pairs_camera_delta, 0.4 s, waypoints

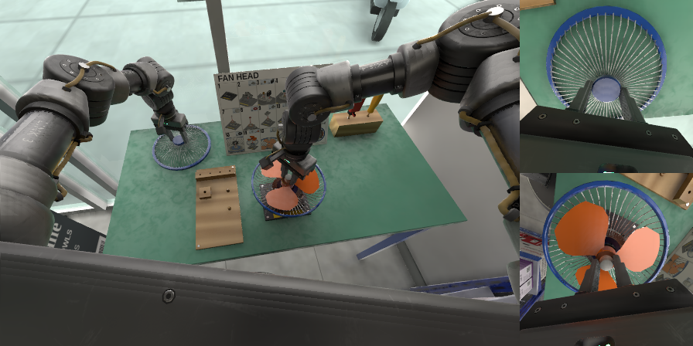R 86 12 630, 0 53 85, -69 -61 38, 25. L -323 -137 846, 0 53 85, -98 -16 10, 49. Camera 694, 0 -53 -85

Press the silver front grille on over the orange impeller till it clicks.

R: position x=+0 y=-2 z=-2 rotation rx=-0.1 ry=+0.0 rz=+0.0 grip=+9 | L: position x=+0 y=-1 z=-1 rotation rx=-0.1 ry=-0.1 rz=-0.2 grip=-10
